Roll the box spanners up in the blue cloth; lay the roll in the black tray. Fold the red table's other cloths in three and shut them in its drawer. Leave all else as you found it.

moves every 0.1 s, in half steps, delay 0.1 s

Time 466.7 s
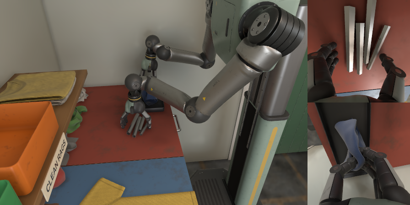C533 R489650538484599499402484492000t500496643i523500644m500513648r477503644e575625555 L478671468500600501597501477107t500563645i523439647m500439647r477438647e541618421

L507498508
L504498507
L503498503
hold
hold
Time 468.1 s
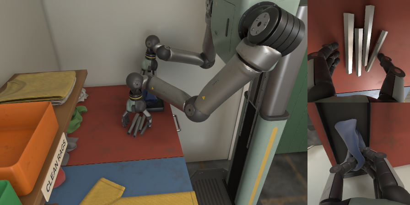C533 R489650538484599499402484492000t500496643i523500644m500513648r477503644e575625555 L479671470499600500597501478096t500558645i523444647m500444647r477442647e541617422

Lt500497500i500505500m500504500r500504500
Lm500503500r500504500
Lt500497500i500504500m500504500r500504500
L502498499500498500500t500497500i500503500r500504500
Lt500496500i500504500m500504500r500504500
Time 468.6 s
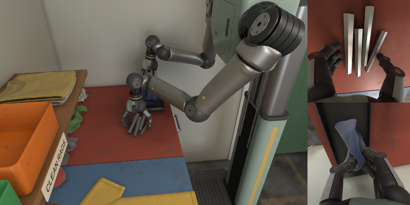C533 R489650538484599499402484492000t500496643i523500644m500513648r477503644e575625555 L480671470500600500598500479089t500555645i523449647m500449647r477448647e541617422

Lt500496500r500504500
Lt500496500i500504500m500504500r500504500e506504500
Lt500500499i500501500m500501500r500499500
L503500497500498500500t500496500i500502500m500502500r500501500
Lt500495500i500502500m500503500r500502500e505502503
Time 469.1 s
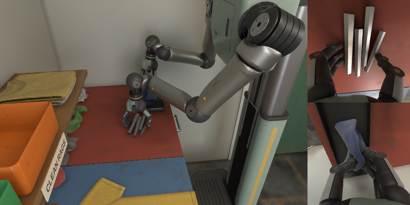C533 R489650538484599499402484492000t500496643i523500644m500513648r477503644e575625555 L480671470500600500598500479081t500552645i523454647m500453647r477453647e542618422

Lt500492500i500504500m500504500r500504500
Lt500494500m500504500r500504500
Lt500495500i500504500m500503500r500504500
L504498499500498500500t500496500i500503500m500504500
Lt500496500i500503500r500503500
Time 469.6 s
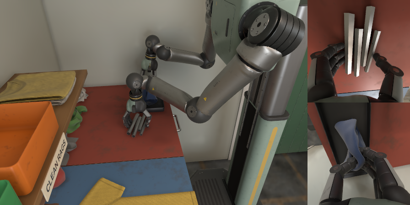C533 R489650538484599499402484492000t500496643i523500644m500513648r477503644e575625555 L480671470500600500598500480071t500546645i523458647m500457647r477456647e543618422

Lt500495500i500504500m500504500r500504500e504502501
Li500505500m500504500r500504500
Lt500495500i500505500m500505500r500504500
Li500505500m500505500r500504500
Lt500495500
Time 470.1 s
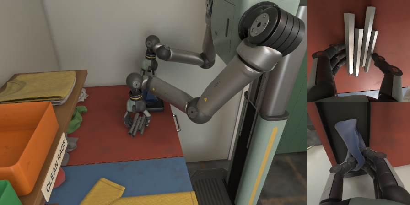C533 R489650538484599499402484492000t500496643i523500644m500513648r477503644e575625555 L480671470500600500598500481064t500542645i523461647m500460647r477460647e543619422

Lt500495499i500505499m500504499r500503499
Lt500495499m500504499r500503499
Lt500495499
Li500504500m500504500
hold
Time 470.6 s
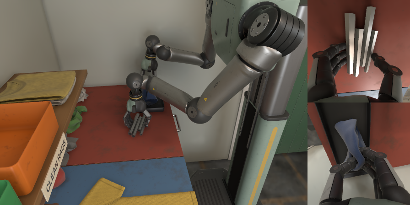C533 R489650538484599499402484492000t500496643i523500644m500513648r477503644e575625555 L480671470500600500598500481061t500541645i523462646m500462646r477462646e543619422

L504498499
hold
Lt500495500i500505500m500504500r500503500
hold
hold
L507498496500498500500i500504499
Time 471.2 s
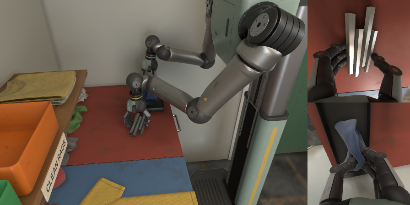C533 R489650538484599499402484492000t500496643i523500644m500513648r477503644e575625555 L480671470500600500598500481060t500541645i523463647m500463647r477463646e543619422

L511500494
L513500494t500498500i500500499m500501500r500501500
L515500493500498500500
L516500491500496500500t500497500e512508485
L518498490500496500500i500501500e516510484
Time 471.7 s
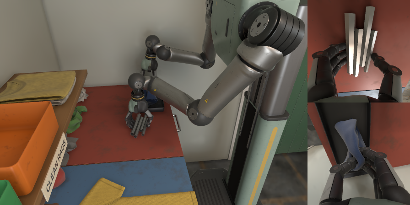C533 R489650538484599499402484492000t500496643i523500644m500513648r477503644e575625555 L482671469500600500599500483061t500541645i523462646m500462647r477462646e544619419

L518498490500496500500t500496500
L518500490
L518500490500498500500i500502500m500502499
L518500490500496500500t500496500
L518500490500496500500i500503500
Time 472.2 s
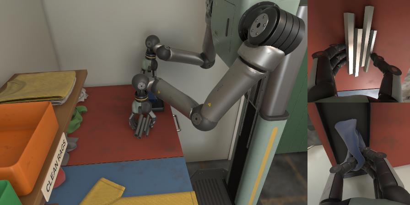C533 R489650538484599499402484492000t500496643i523500644m500513648r477503644e575625555 L487671467500600500599500486060t500540645i523461646m500462647r477462646e546621415

L518500490500496500500i500503501m500503500r500503501
L518500490500496500500i500504501e512508485
L518500490500496500500m500504500e515508487
L518500490r500504500e512506485
L518500490500496500500i500505500
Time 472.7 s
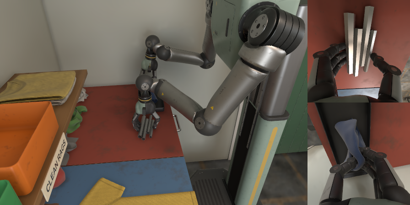C533 R489650538484599499402484492000t500496643i523500644m500513648r477503644e575625555 L491671465500600500599500490060t500539645i523462647m500462647r477462647e549623410

L520500489r500504499
L520500489500496500500i500505499m500504499
L518502490t500496500
L518500490500496500500m500504500
L518500490t500495499m500504500e516506491
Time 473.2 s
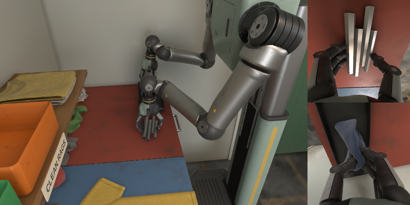C533 R489650538484599499402484492000t500496643i523500644m500513648r477503644e575625555 L495671463500600500600500493059t500540645i523463647m500463646r477463647e551624405

L518500490500496500500e518508492
L518500490
L518500490500496500500r500504499
L518502490
L518500490500498500500t500494499
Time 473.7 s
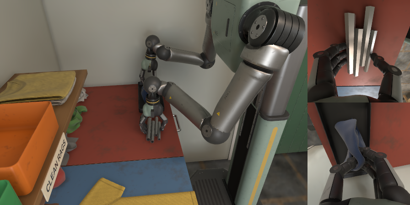C533 R489650538484599499402484492000t500496643i523500644m500513648r477503644e575625555 L500671460500600500600500496059t500540645i523463647m500463646r477463646e554625401

L518500490500496500500
L518502490t500494500i500505499m500504500
L518500492500498500500
L518500492500496500500t500494500
L518502490500496500500
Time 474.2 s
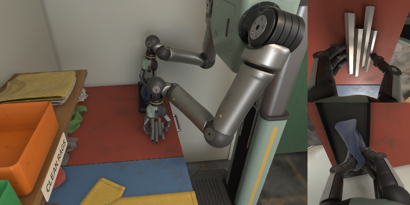C533 R489650538484599499402484492000t500496643i523500644m500513648r477503644e575625555 L504671458500600500600500500059t500540645i523463647m500463647r477463646e556626397

L520502489500496500500
L520500489t500493499
L518500490500498500500
L516502491500496500500
L515502493r500504500
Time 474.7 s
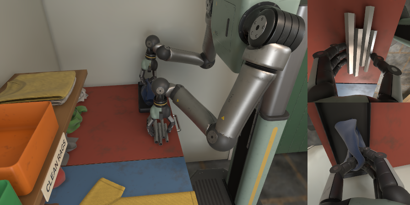C533 R489650538484599499402484492000t500496643i523500644m500513648r477503644e575625555 L508671456500600500600500502059t500539645i523463646m500463647r477463646e557626393

L513502494500498500500
L511502494500498500500
L509502495
hold
hold
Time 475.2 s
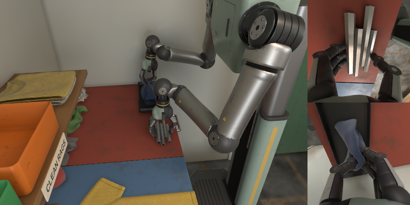C533 R489650538484599499402484492000t500496643i523500644m500513648r477503644e575625555 L510671455499600500600501504059t500539645i523463646m500463647r477463646e558626391

hold
L502498499
hold
Lt500493500m500505500
Li500506500
hold
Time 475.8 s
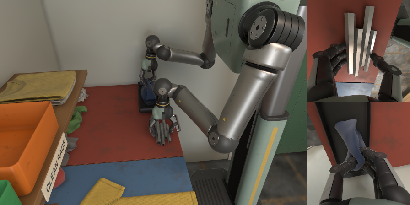C533 R489650538484599499402484492000t500496643i523500644m500513648r477503644e575625555 L510671455500600500600500504058t500539645i523463646m500463647r477463647e558626391

Lm500505499
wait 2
L503502497t500495499i500503499m500503499r500502500
hold
L503502497t500498499i500500499m500499499r500498500
Lt500496499i500502499m500501500r500501500
Lt500500499i500498500m500498500r500497500
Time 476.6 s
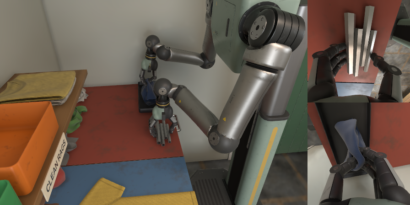C533 R489650538484599499402484492000t500496643i523500644m500513648r477503644e575625555 L510671455500600500600500504060t500539645i523462646m500462646r477462647e558626391

L501498497t500498500i500501500m500500501r500501500
L501494496502500499500t500502500i500497500m500497500r500496500
L501488496t500500501i500500501m500499500r500499500e504502501
L501484497500500500500t500505501i500496501m500496500r500496500e499500498
L501484497t500502500i500499500m500499500r500499500
L501482497t500505500i500496500m500496500r500497500e497498497
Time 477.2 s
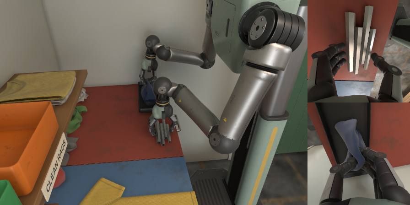C533 R489650538484599499402484492000t500496643i523500644m500513648r477503644e575625555 L510669455500600500600500504065t500541645i523459647m500459646r477459647e558626391

L501480497t500502500i500499500m500499500r500499500e506502500
L504480499t500505500i500496500m500496500r500496500e516506505
L504482499t500506500i500495500m500495500r500495500e522508510
Lr500495500e517506507
L501496497
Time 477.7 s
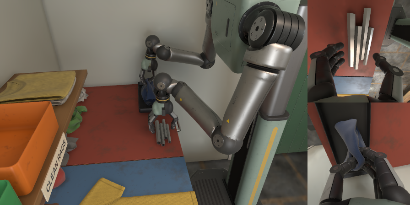C533 R489650538484599499402484492000t500496643i523500644m500513648r477503644e575625555 L510664454500600500600500504075t500547645i523454647m500454647r477454647e561626391

hold
hold
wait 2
R498486494501500502500e497502492 L497496491500504500500m500501500r500501500
R495474491500500506500e497506484 L492492482501510502500t500498500i500501500m500502500
R491470486499500509500e497506486 L489490474499516503500t500496500
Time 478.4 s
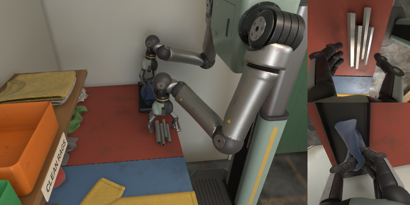C533 R489649538484599499402484492000t500496643i523500644m500513648r477503644e575625555 L509664454500600500600500503079t500549645i523453647m500452646r477452647e561627391

R491472480499500511500 L488490470499522504500t500492500i500503500m500503500r500503500
R489474472499500509500 L487488466499526504500t500498500m500503500
R487478466499500504500 L487488466499526504500i500501500m500502500r500501500
R485484461 L484488465497526505500t500493500i500505500m500506500r500505500
R486490456 L484488463497528505500t500497500i500503500m500503500r500503500
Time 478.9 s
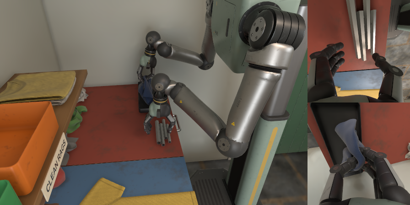C533 R485642532477597498403477493000t500496643i523500644m500513648r477503644e572625553 L506661446497600500598503482071t500545645i523455647m500456646r477455647e564626387

R484494453 L482488464499528504500t500496500i500505500m500504500r500505500
R484496451500502500500 L482488464499526504500t500498500i500502500r500502500
R485498448 L482490464497526505500t500492499i500504500m500505500r500504500
R485498448499500498500e470504474 L480490465497528503500t500497500i500502500m500503500r500502500
R485498448497500499500e472506467 L478492465498528501500t500499500i500501500m500501500r500501500
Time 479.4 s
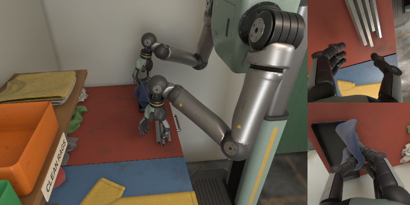C533 R480641518477597499403477493000t500496643i523500644m500513648r477503644e562625551 L499658435492600500589507455059t500538645i523460647m500462646r477460647e567626384

R485498448e471506470 L476492466498526501500t500496500i500503500m500503500r500503500
R485498448499500498500e469504470 L476494466498526501500t500499500i500501500m500501500r500501500
R485498448e469500470 L475494468498528501500t500498500i500505500m500504500r500505500
R485500448 L475494468498528501500t500498500i500501500m500501500r500501500
R487502447498502501500 L474494466496526501500t500494499i500503500m500503500r500503500
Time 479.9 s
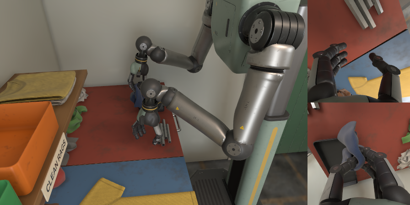C533 R476641505479598499402479494000t500496643i523500644m500513648r477503644e555626545 L493656427492600501576507436055t500536645i523462647m500464647r477462647e568627386

R487500449499502498500 L474494466496526501500t500499500m500501500
R489500449 L474494466498528501500t500498500i500505500m500505500r500505500
R489502447499502498500 L474494466498528501500i500501500m500501500r500501500
R491504448 L475494468496526501500t500494499i500503499m500503499r500502499
R491504448499502498500 L473494469496526501500t500499500i500502500m500501500r500502500
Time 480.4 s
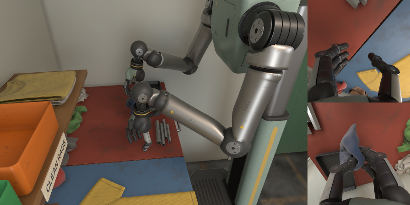C533 R472642491480598499402480495000t500496643i523500644m500513648r477503644e547625538 L485655418492600501557506418048t500533645i523467647m500468647r477466647e566628389

R493504447 L473494469498528501500t500497500i500505500m500504500r500505500
R492504446499500498500 L474494473498528501500
R491504448499502498500 L473494477496526501500t500498500i500501500m500501500r500501500
R491504448499502498500 L470496480496526499500t500492498i500503499m500503499r500503499
R492506450 L470496485497528499500t500498500i500503500m500502500r500503500
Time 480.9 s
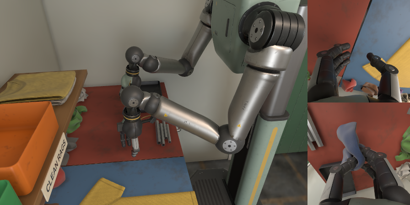C533 R469644475482598500402482497000t500496643i523500644m500513648r477503644e539623527 L477654409492600500532503405041t500529644i523471647m500471646r477470647e561627393

R492510452499500498500 L469496489497528499500t500499500i500502500m500501500r500501500
R494512458499502496500 L470496493497526499500t500496500i500504500m500503500r500503500
R496516463498502494500 L473498496497526497500t500500501i500502500m500502500r500502500
R494518470500500494500 L475498496499524498500i500501500m500500501r500501500
R494520475500500494500 L478498497499518498500t500495499i500503500m500503500r500504500
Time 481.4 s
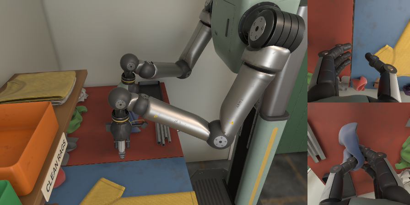C533 R467647464486599500401486498000t500496643i523500644m500513648r477503644e537622519 L469654407494600500509501400034t500525644i523475646m500474646r477473646e555625397

R496520482499500496500 L482498497497514499500t500500501i500501500m500502500r500502500
R501512491499500498500 L491498499t500496499i500502500
Lt500502500i500500501m500501500
Lt500502500i500500501
Li500499500
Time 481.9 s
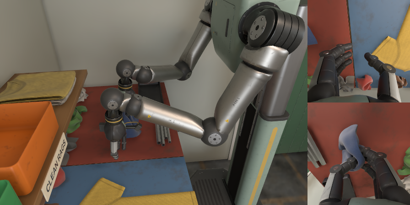C533 R466651459489599500401489498000t500496643i523500644m500513648r477503644e537621514 L465654406495600500499500400030t500523644i523476647m500475646r477476646e551624398

Li500500499
hold
R501500502 L501498502
hold
L501498504
hold
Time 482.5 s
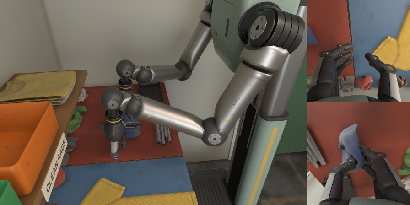C533 R466651460489599500401489498000t500496643i523500644m500513648r477503644e537621514 L465654406495600500499500400032t500525644i523476646m500476646r477476646e551624398

hold
hold
R501502504
R501504504
R500508506499500498500
R500510506
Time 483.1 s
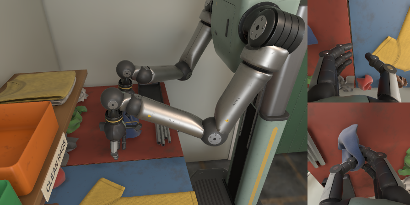C533 R466652460490599500401490498000t500496643i523500644m500513648r477503644e537621514 L465654406495600500499500400032t500525644i523476646m500476646r477476646e551624398

R500512506499500498500
R501512508
R501512508499500498500
R499514509
R499514509501500497500
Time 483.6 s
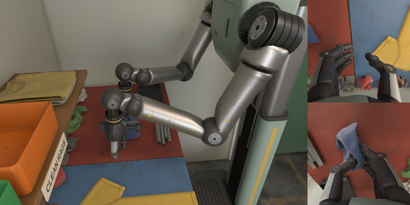C533 R465656462492600499400492498000t500496643i523500644m500513648r477503644e539622514 L465654406495600500499500400032t500525644i523476646m500476646r477476646e551624398

R501514508
R499512509499500498500
R499512511
R499510511
R501512510499500498500
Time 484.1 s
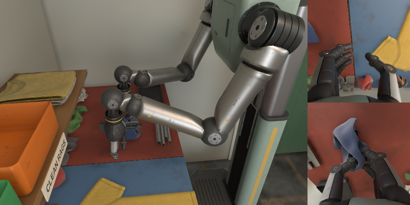C533 R465660464494600499400494498000t500496643i523500644m500513648r477503644e540623513 L465654406495600500499500400032t500525644i523476646m500476646r477476646e551624398

R500512513
R500512513501500497500
R500510513
R501510510
R501510510
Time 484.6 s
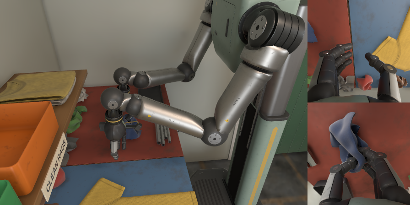C533 R464663467495600500400495498000t500496643i523500644m500513648r477503644e541623513 L465654406495600500499500400032t500525644i523476646m500476646r477476646e551624398

R501510510499500498500
R501506508
R500504506
hold
R501500502
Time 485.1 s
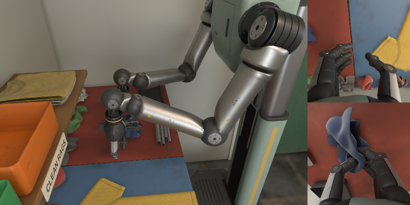C533 R464666469496600499400496498000t500496643i523500644m500513648r477503644e542624513 L465654406495600500499500400032t500525644i523476646m500476646r477476646e551624398

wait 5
Rt500507497i500502501m500488496r500499500
Rt500498500i500508502m500494497r500505501
Rt500492502i500511503m500498498r500509502
Rt500491502r500509502
Rt500491502i500506501
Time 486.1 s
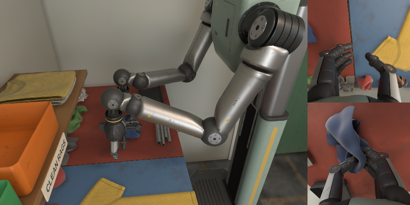C533 R464666469496600500400496498003t500491644i523509646m500511647r477510646e542624513 L465654406495600500499500400032t500525644i523476646m500476646r477476646e551624398

Rr500502501
Rt500495501i500504500m500503500r500503500
hold
Rt500498500m500503500
Ri500502500r500502500
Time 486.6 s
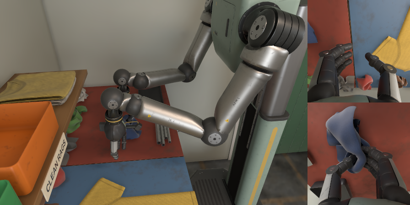C533 R464666469496600500400496498012t500484645i523514646m500514646r477514646e542624513 L465654406495600500499500400032t500525644i523476646m500476646r477476646e551624398

Rt500497500i500503500m500504500r500504500
R503500501i500503500m500503500r500503500
hold
Rr500501500
Rt500496500i500503500m500503500r500503500
Ri500503500
Rt500497500
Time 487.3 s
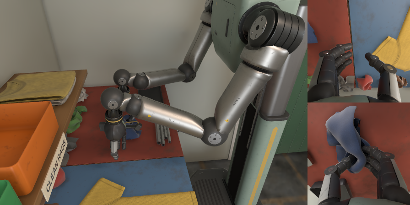C533 R464666469496600500400496498020t500480645i523518646m500518646r477518646e542624513 L465654406495600500499500400032t500525644i523476646m500476646r477476646e551624398

Rt500499500
R501494502t500497500i500503500m500504500r500504500
R501490504t500498500i500502500m500502500r500502500
R503484503t500495500i500505500m500505500r500505500
R503478503501500502500t500499500i500501500m500501500r500501500
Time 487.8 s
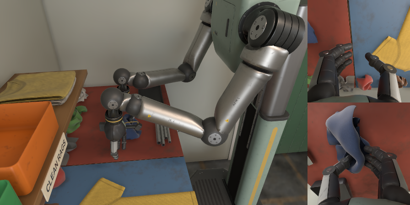C533 R464664470496600499400496498028t500477645i523522647m500522647r477522646e542624514 L465654406495600500499500400032t500525644i523476646m500476646r477476646e551624398

R502472506501500504500t500496500i500504500m500504500r500504500
R503470509501500504500t500499500i500501500m500501500r500501500
R503468514499498504500t500495500i500505500m500504500r500505500
R504470518499496503500t500499500i500501500m500501500r500501500
R507474527501490502500t500496500i500504500m500504500r500504500
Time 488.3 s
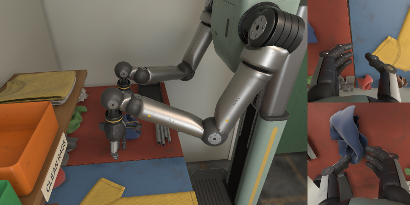C533 R464657472493600500400493497035t500473645i523526647m500526647r477526647e541623517 L465654406495600500499500400032t500525644i523476646m500476646r477476646e551624398

R509476533501484504500t500499500i500501500m500501500r500501500
R508478537502482506500t500497500i500503500m500503500r500503500
R508480542504482505500t500499500i500501500m500501500r500501500e508504529
R508482544503480503500t500498500m500501500e507504527
R508480544501480504500t500500499
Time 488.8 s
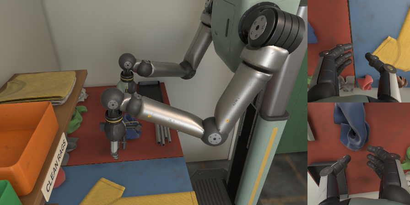C533 R466652482489599500402489482040t500470645i523528647m500528647r477528647e543625524 L465654406495600500499500400032t500525644i523476646m500476646r477476646e551624398

R508482542501482504500
R508486544503482503500t500501500i500499500m500499500r500499500 L502498499
R508490544503478503500
R508496544504474501500t500501500i500498500m500498500r500498500
R506500542504474501500t500503500
